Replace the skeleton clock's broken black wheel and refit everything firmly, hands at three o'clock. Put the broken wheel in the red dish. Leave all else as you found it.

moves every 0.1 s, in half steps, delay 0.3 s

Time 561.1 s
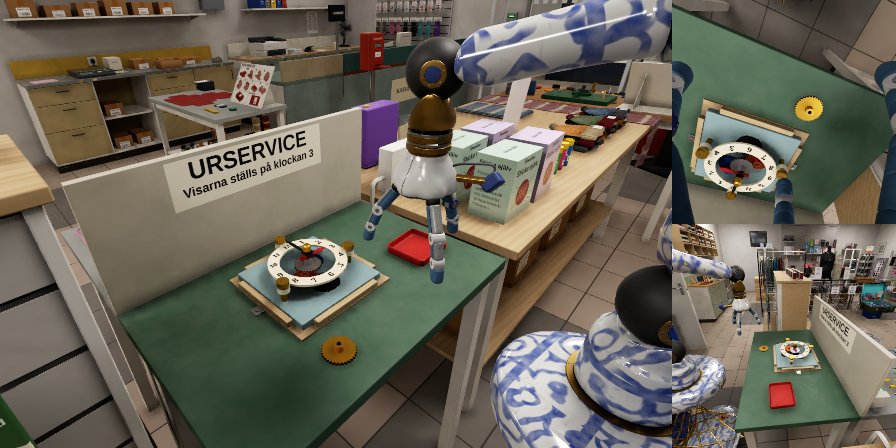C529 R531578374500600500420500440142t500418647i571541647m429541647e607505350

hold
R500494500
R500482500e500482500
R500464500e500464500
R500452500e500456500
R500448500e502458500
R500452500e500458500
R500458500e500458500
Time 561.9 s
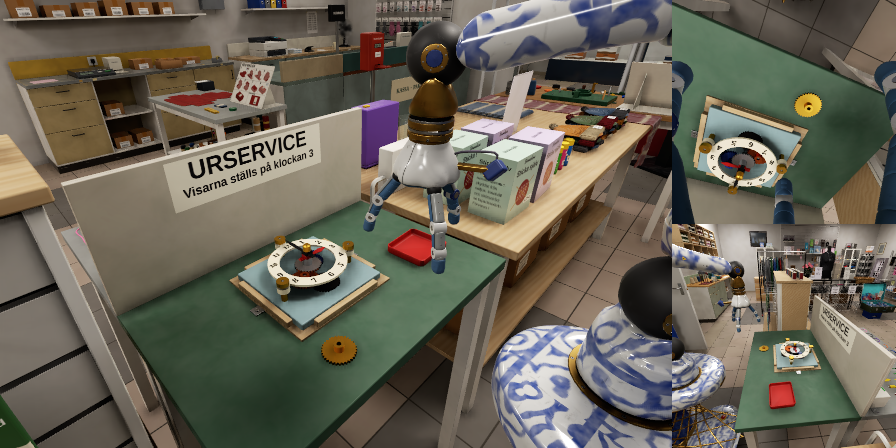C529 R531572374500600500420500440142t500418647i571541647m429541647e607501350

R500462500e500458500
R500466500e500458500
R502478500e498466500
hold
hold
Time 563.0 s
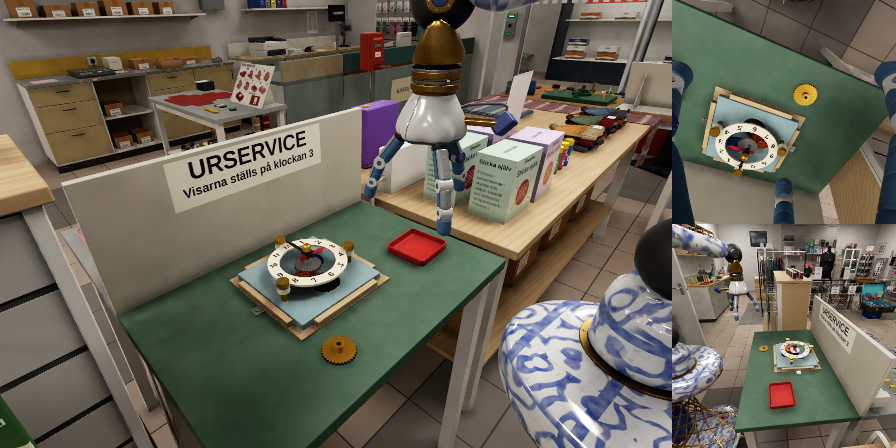C529 R531559374500600500420500440142t500418647i571541647m429541647e607486350

B532504531
B535504534
B532504532
B524502524
B513501514
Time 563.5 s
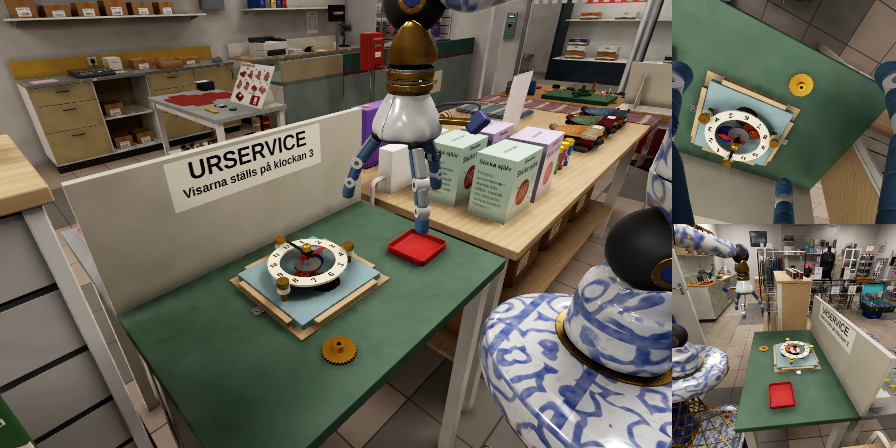C529 R524559375500600500423500436142t500418647i571541647m429541647e601486355

hold
hold
hold
hold
hold
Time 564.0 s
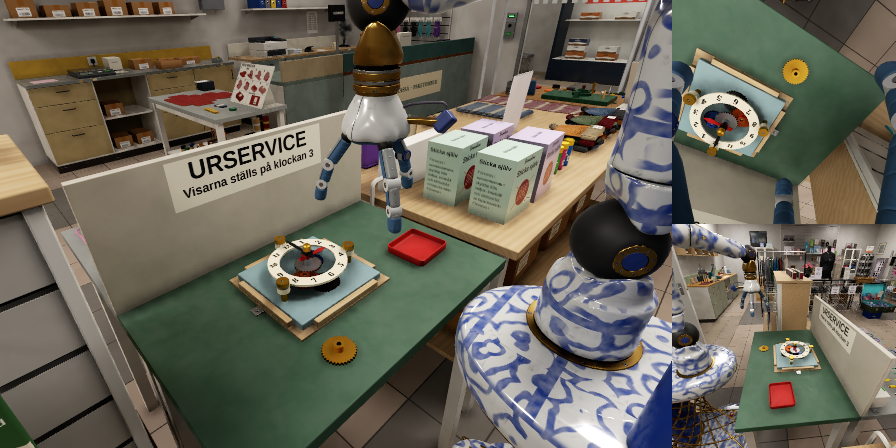C529 R513559376500600500428500430142t500418647i571541647m429541647e592486362

hold
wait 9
R497496506500518500500t500503500i497499500m503499500
R492494517500540500500t500509500i493496500m507496500
R485498536500566500500t500512500i490494500m510494500
R477502554500586498500t500510500i491494500m509494500
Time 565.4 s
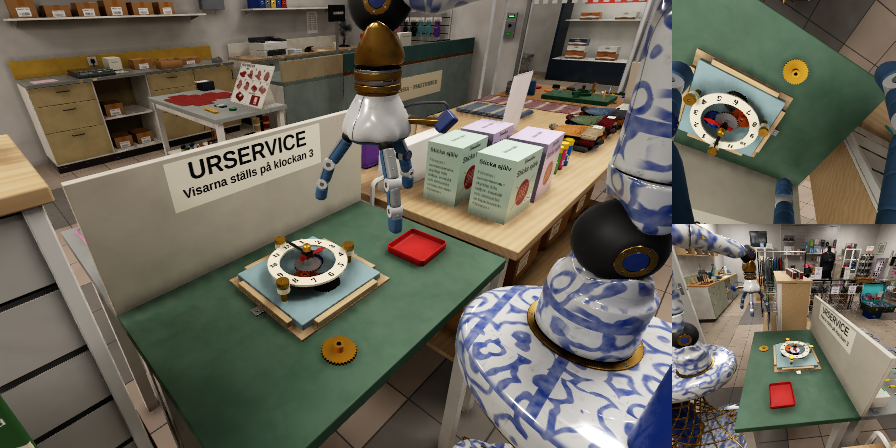C529 R514559376500600500428500430142t500418647i571541647m429541647e592486361

R472506562500596500500t500507500i491495500m509495500
R474510560502594500500t500506500i492495500m508495500
R482510543502574500500t500505500i497498500m503498500
R489508524500550500500t500506500i497498500m503498500
R497504510500524502500t500505501i487493500m513493500
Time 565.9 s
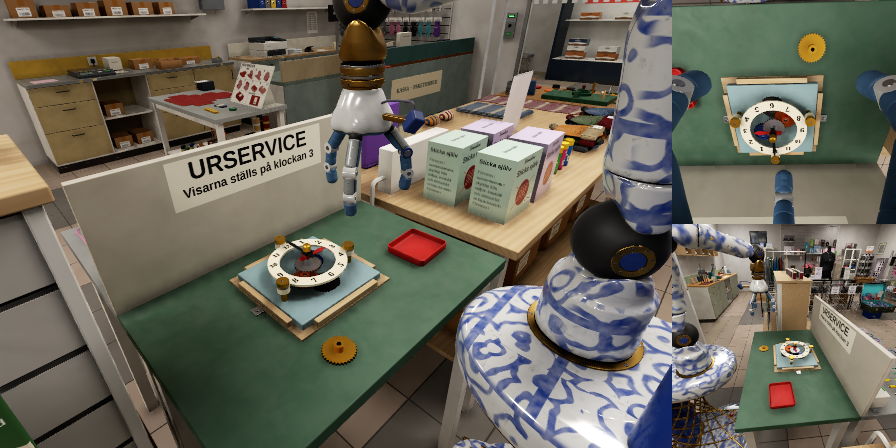C529 R509559386500600500401500487119t500432647i558534647m442533647e585486364

Rt500497500i499500500m501500500
R500500500t500500499i501501499m499501499
R500500498500500500500
hold
Rt500501500
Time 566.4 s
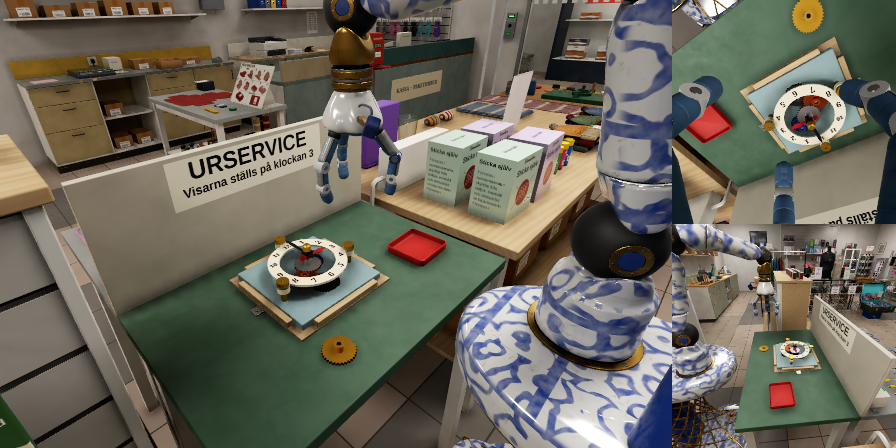C529 R506560393500600500404500527098t500440648i548528647m452528647e581487366

R498500502t500503500i497498500m503498500
R495508507502494500500t500509500i492495500m508495500
R490518516502488500500t500512500i489493500m511493500
R478536529500482500500i489494500m511494500
R466554545500478500500t500506500i489494496m511494496
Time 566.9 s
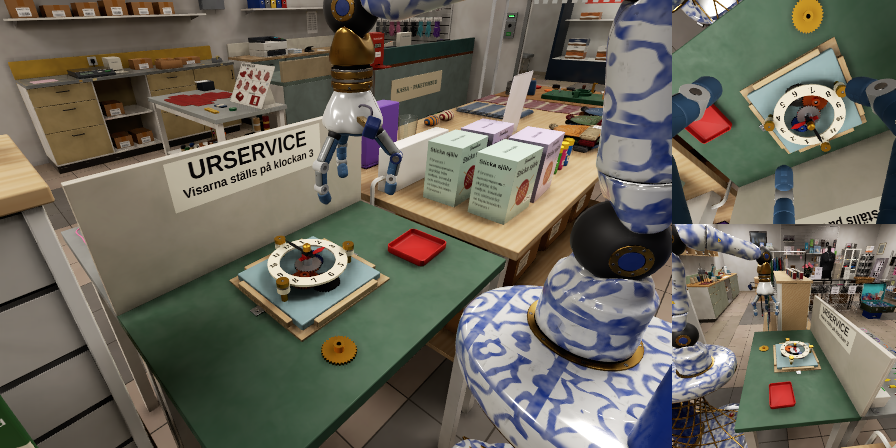C529 R506560393500600500404500527104t500440646i552530646m448530646e581487366

R461566554500476500500t500504500i489494491m511494491
R459568554500476502500t500507497i489494488m511494488
R459570556500478502500t500510492i490494490m510494490
R459572556502478500500t500512489i492495495m508495495
R459572556502478500500t500512490i497498498m503498498
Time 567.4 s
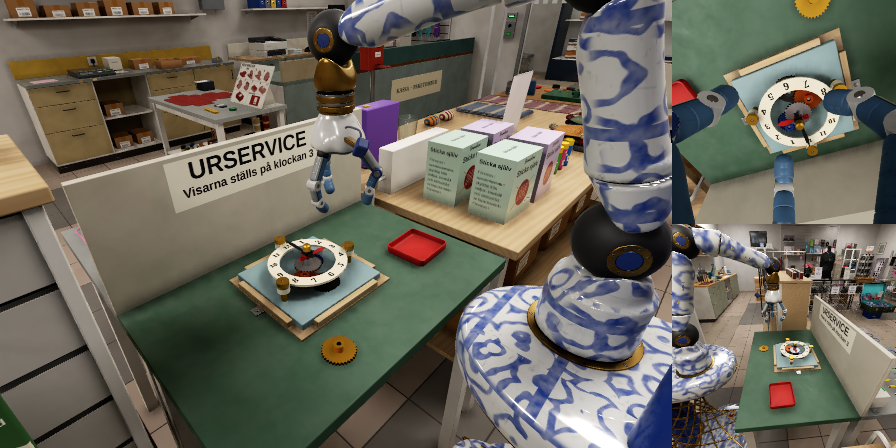C529 R500570400501600500401501513072t500452646i537521644m463521644e570490371

R461570554500478502500t500510493i497498499m503498499
R464570549500478502500t500507497
R466566547502478502500t500501502i495497498m505497498
R474552534502480502500t500504500i485492492m515492492
R486534518500486502500t500499499i500500501m500500501
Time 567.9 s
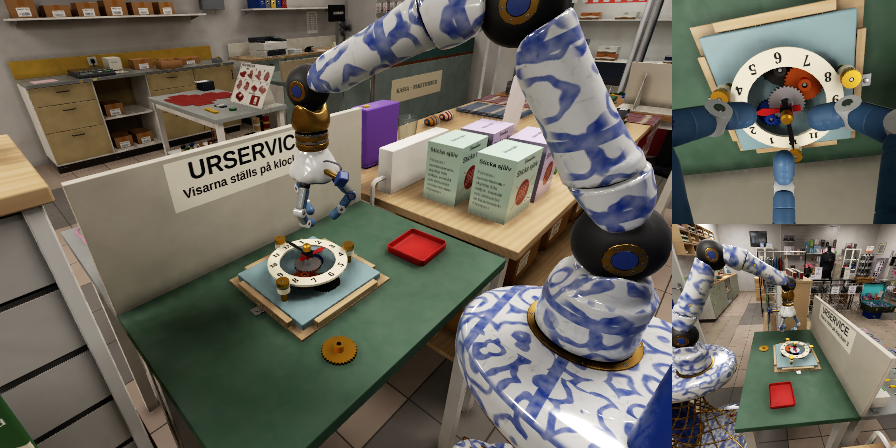C529 R488590416501600500401501490041t500471634i524514633m476514633e554500381

R495516507t500501498i504502502m496502502
R498504502500498502500
hold
hold
R500514502
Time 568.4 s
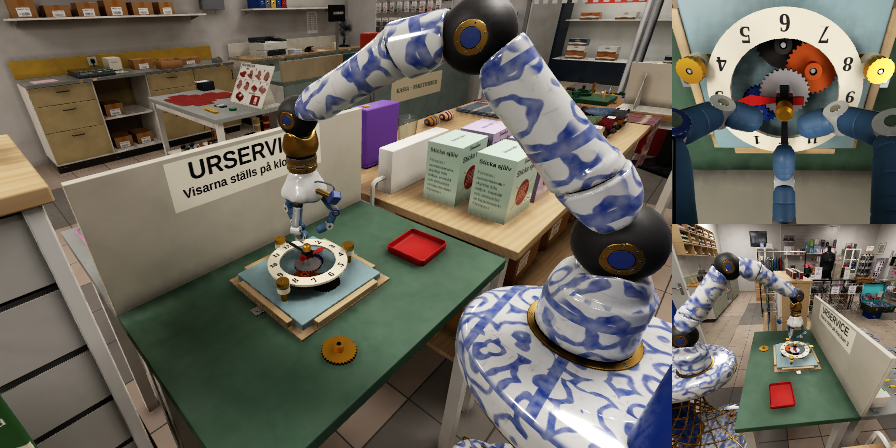C529 R482602424500600500403500476027t500474633i517510630m483510630e546507388

R499530504
R495534507
R495532507
R497528505
R498522502500500502500
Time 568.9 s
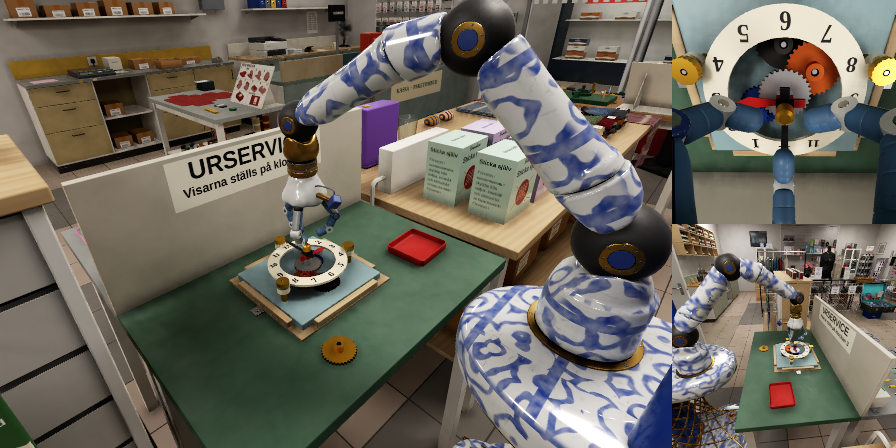C529 R482604424500600500403500475035t500474632i522513632m478513632e545508389

R500514500
hold
hold
R500498500
hold
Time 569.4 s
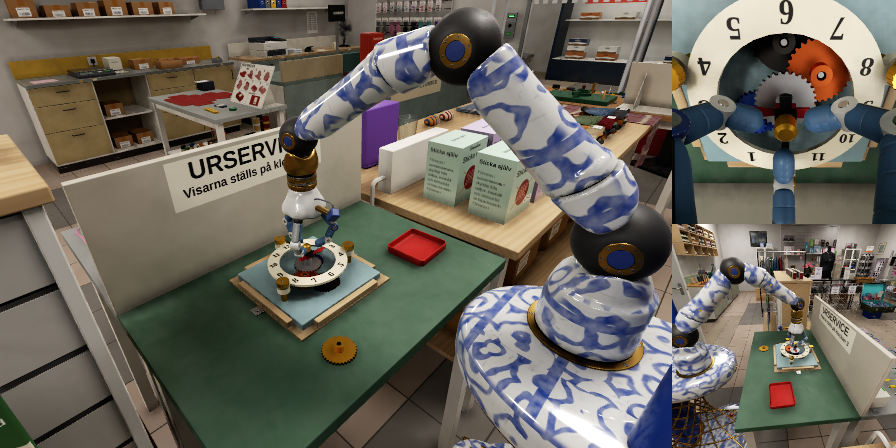C529 R481612425499600500403499475035t500474632i522513632m478513632e543511391

hold
R500502500t500506500i496498500m504498500
R498504500498498500500
Rt500505500i496498500m504498500
Rt500503500i496498500m504498500
Rt500503500i496498500m504498500
Rt500503500i496498500m504498500
Rt500503500i496498500m504498500
